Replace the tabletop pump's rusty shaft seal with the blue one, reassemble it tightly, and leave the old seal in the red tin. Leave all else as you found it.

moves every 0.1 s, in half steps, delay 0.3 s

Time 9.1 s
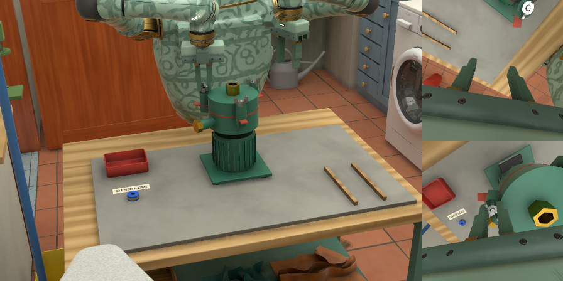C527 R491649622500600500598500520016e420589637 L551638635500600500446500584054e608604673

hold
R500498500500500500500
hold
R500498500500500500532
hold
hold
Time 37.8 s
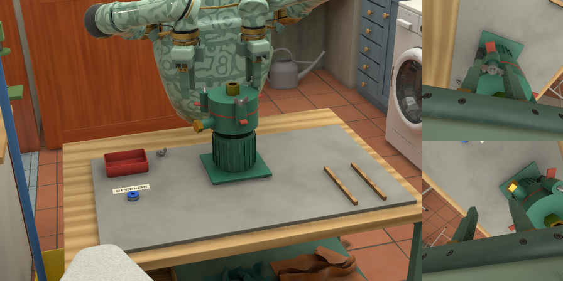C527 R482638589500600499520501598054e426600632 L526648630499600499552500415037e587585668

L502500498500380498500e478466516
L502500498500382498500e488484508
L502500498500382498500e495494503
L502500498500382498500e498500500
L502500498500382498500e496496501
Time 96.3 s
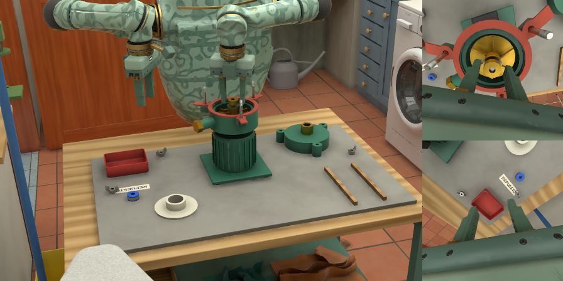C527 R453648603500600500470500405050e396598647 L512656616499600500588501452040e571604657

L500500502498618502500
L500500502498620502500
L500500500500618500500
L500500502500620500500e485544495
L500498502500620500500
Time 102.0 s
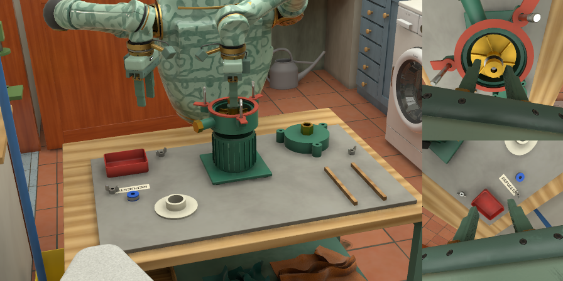C527 R453648603500600500470500405050e396598647 L512656616500600500505500600040e563584664

L500500500500616502500
L500498502500616500500
L499498504500618500500
L500500502500616500500
L500500500500616500500
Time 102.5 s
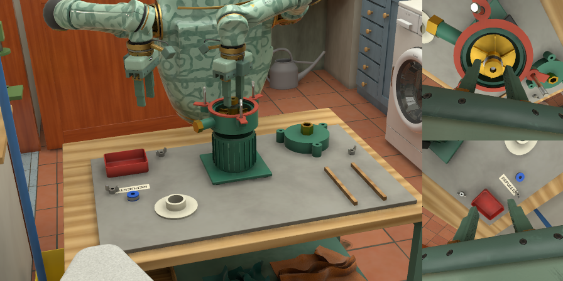C527 R453648603500600500470500405050e396598647 L511656616500600500581500559040e568594659

L500500502500616500500
L500500502500616500500
L500500502500616500500
L500500502500618502500
L500500502500618502500
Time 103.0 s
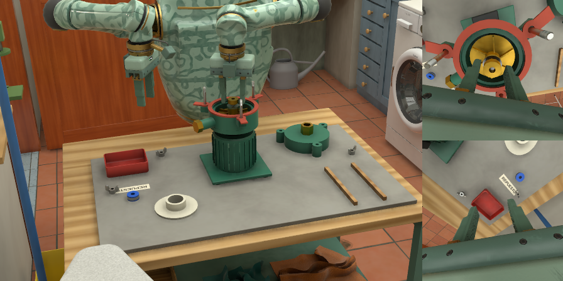C527 R453648603500600500470500405050e396598647 L511656616500600500589500455040e571605656

L500498500500610500500
L498498502500578500500
L500500502500542500460
L500500502498516500500
hold
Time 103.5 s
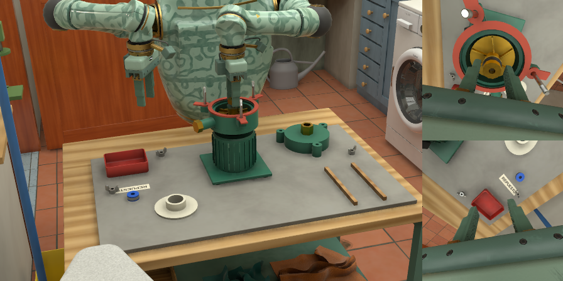C527 R453648603500600500470500405050e396598647 L512656616500600500506500400040e570615655

hold
L500498500500490500500
L502498500500450500500
L502498500500406498500
L502498500500384498500
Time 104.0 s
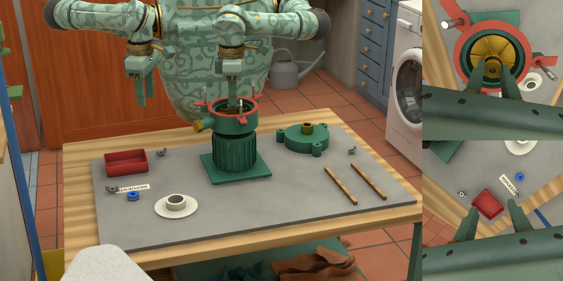C527 R453648603500600500470500405050e396598647 L511656616500600500495500400027e570615655

L502498500500378498500
L502498500500380498500e498460508
L502500500500380498500
L502500500500380498500
L502500500502380498500
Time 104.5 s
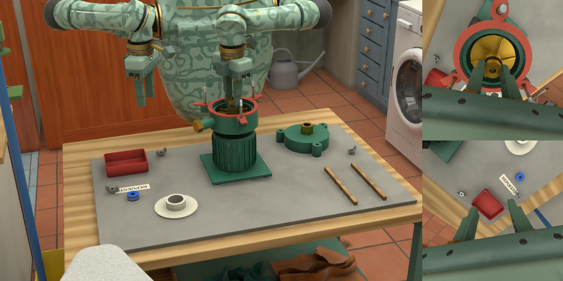C527 R453648603500600500470500405050e396598647 L511656616499600500576500435027e571605657

L502500500502380498500
L502500500502380498500
L502500500502380498500
L502498500502382498500
L502494500500386498500
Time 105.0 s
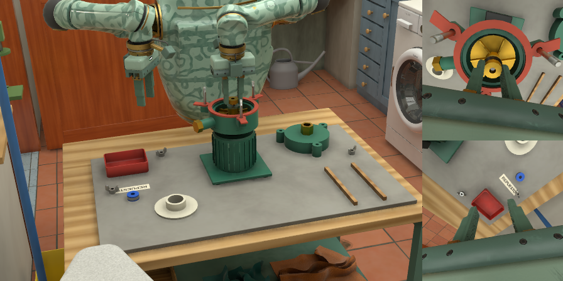C527 R453648603500600500470500405050e396598647 L511656616499600500595501530027e569595659

L500490500500396498500
L502492500500436498500
L500496500500478500500
hold
hold
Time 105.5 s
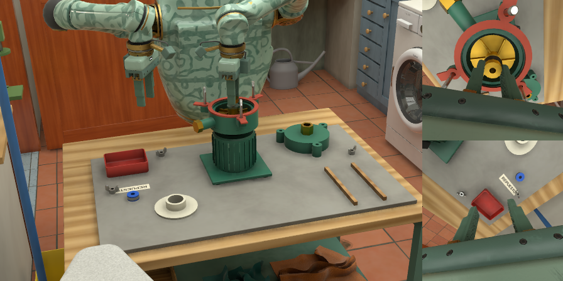C527 R453648603500600500470500405050e396598647 L511654616500600501514499599027e563584663

L509464496
L521438490498502500500
L553460475498506500500
R507496504 L583504459500510500500
R539488509 L597538451502510500500
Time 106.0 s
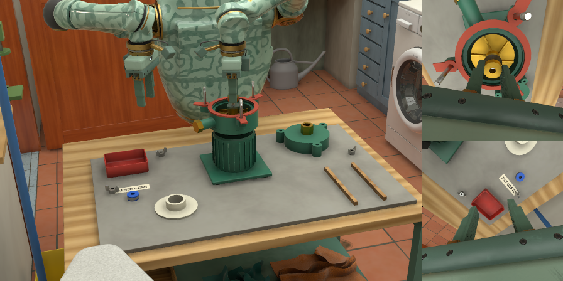C527 R453648603500600500470500405050e396598647 L512652615500600500511500599027e564583664

R577478515 L597554451500510500500
R604476523 L589564458498510500500
R615480527e542486478 L582570461498508500500e544564485
R621488528e586488461 L574580463498508500500
R623492527 L565590467498510500500
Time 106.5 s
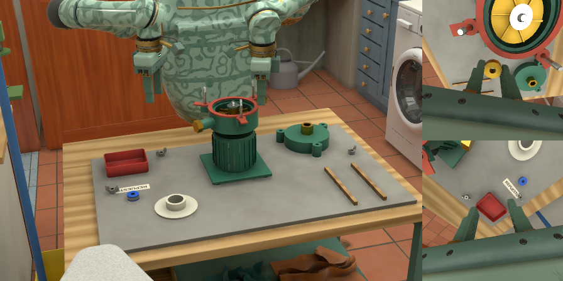C527 R464645605500600500470500405050e405595642 L535655604499600500519500598027e578592662

R623498527 L555598471500510500500
R619502528 L546602475500510500500
R599510524 L534608483498510500500
R574520516 L521608488496508499500
R541524509 L510592494
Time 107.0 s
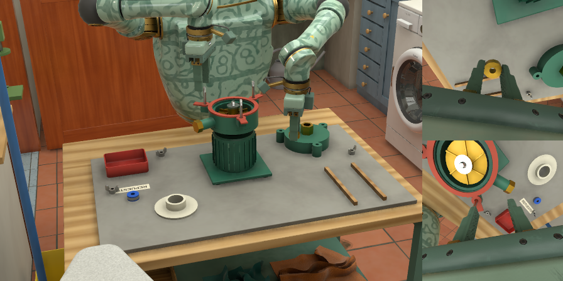C527 R497642613499600500470500405050e431592633 L554680595499600501527499596027e584612658

R514522503 L500570498498502500500
R500512502 L496544499
L496526499
L498512502
hold
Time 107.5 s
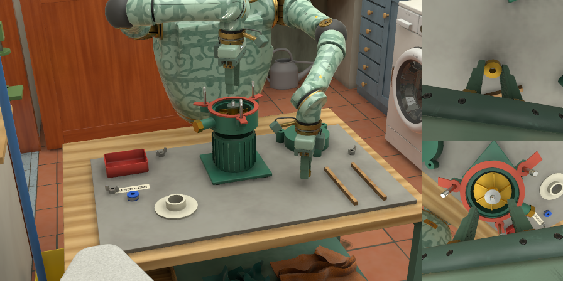C527 R510648616500600500470500405050e440595631 L558704593500600500532500595027e582626657

hold
R500526498 L500502502502500500521
R500552498 L500500502
R500554500
R498542502
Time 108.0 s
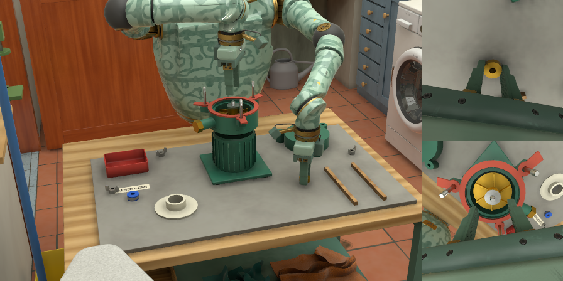C527 R510648616500600500470500405050e440596631 L558706593500600500532500595028e581627657

R500524502
R500510502500500500460
R500502502500500500460
R498500500500500500468
hold
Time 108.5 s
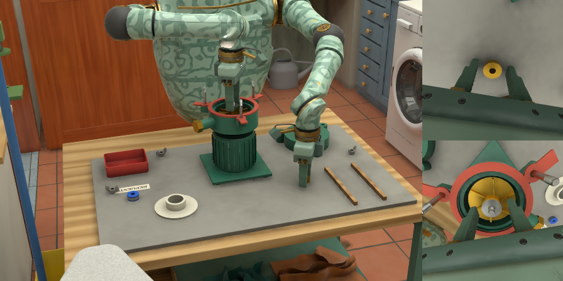C527 R510659615500600500470500405046e439602629 L558706593500600500532500595048e581627657

R498494500 L500492500500504500500
R498456500498504502500 L498460502500526500500e508472500
R492416498498508502500 L498426502498550500500e518452502
R463400492498516500500 L497402503498576500500
R432414485500522500500 L492394507500594500500
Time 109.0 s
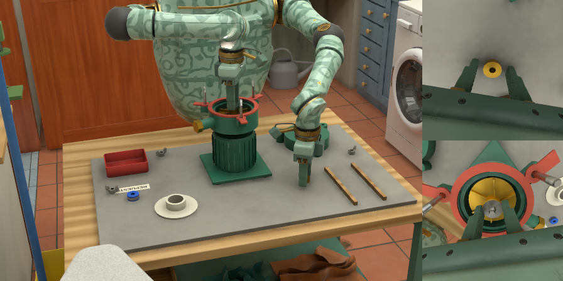C527 R510656616500600500469500405031e439600630 L558703593500600500539500592048e582625657

R403460477502526500500 L484394509500600500500
R388506471502528500500 L479396510500604500500
R386542471500526500500 L472398514502604500500
R391562472500526502500 L467400519502604500500e491456504
R399576474500528502500 L456404523500604500500e485458503
